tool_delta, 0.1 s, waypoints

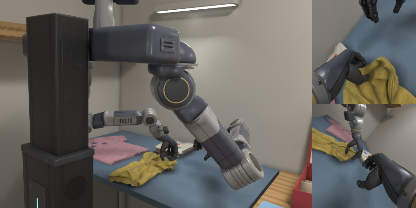R 215 388 1125, -21 93 31, -52 -37 77, 50, tips 15 14 124, 21 80 126, 4 80 125, -12 80 121, -28 82 109. L 75 458 1215, -4 100 -3, -85 -5 -52, 36, tips 14 -22 124, 21 -72 125, 4 -73 125, -13 -73 122, -27 -75 109. Base. Camera 484, 1 16 99, 100 -4 0

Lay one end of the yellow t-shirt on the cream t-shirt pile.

R499500500499500500501t500500500i500500500m500500500r500499500l500500500 L500500502499499501501t500500500i500501500m500501500r500500500l500501500 B499499500
